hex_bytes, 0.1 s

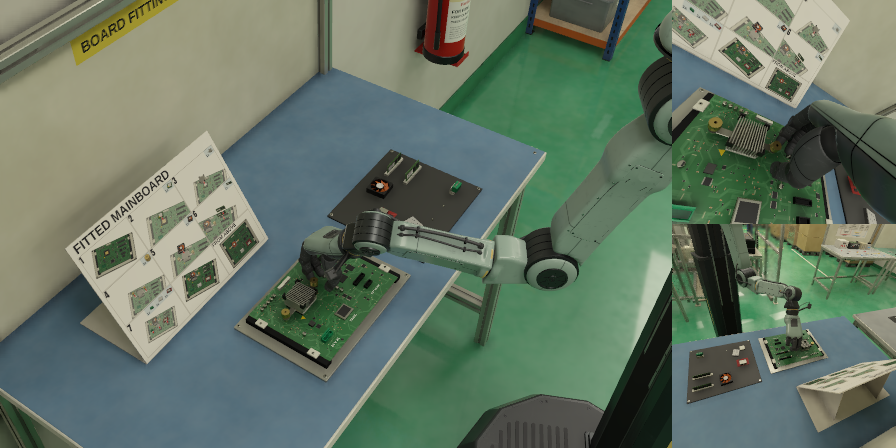R -19 1336 1126, 0 100 0, -66 0 75, 26, tips 21 35 148, 32 83 151, 8 78 150, -13 48 79. Camera 1387, 0 72 70, 100 -1 0

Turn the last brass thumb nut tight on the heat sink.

7E07FB8018008007FFCCA8008008007FA7F87F3800800800800800800
